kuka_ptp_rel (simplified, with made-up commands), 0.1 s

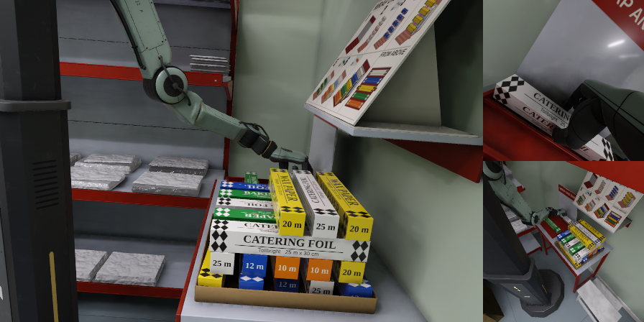R joints 14 18 52 -66 -36 83, 667 -265 845, 22 -31 -92, 56 -73 38, 24, tips 20 28 149, 20 87 150, 8 54 76, -13 51 67. Torso joints 827. Base. Camera -382 -790 1210, 77 59 -25, 62 -78 7

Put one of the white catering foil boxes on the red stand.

PTP_REL {A1 -0.09, A2 0.48, A3 -1.43, A4 -1.20, A5 0.27, A6 1.52}
GRIP(8.8)
